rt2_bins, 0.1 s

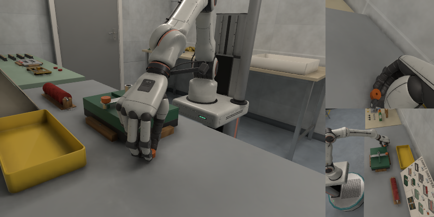R 691 303 841, 0 0 -100, 94 34 0, 20, tips 21 45 176, 34 89 178, 9 85 178, -15 61 79, -31 59 72. Camera 1016 686 1145, -65 -67 -35, -73 68 4

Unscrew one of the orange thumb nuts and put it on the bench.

0 128 128 128 128 128 128 211 128 128 128 128 129 128 128 129 128 128 128 128 128 128 128
